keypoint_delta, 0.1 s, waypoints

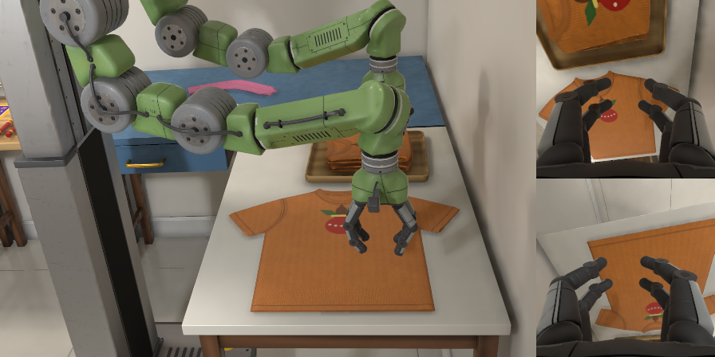R 137 655 942, -1 100 0, -97 -1 25, 46, tips 18 -33 147, 18 29 147, -18 29 147, -18 -29 147. L 205 630 1340, 0 100 1, 95 0 -33, 45, tips 18 33 147, 18 -28 147, -18 -28 147, -18 28 147. Base. Camera 1562, -4 48 88, 100 9 0

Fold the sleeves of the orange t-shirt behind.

R505524496498499503506500497t500502500i500502500m500502500r500498500 L495528481500499503498499497t500497500i500498500m500498500r500502500 B500500500
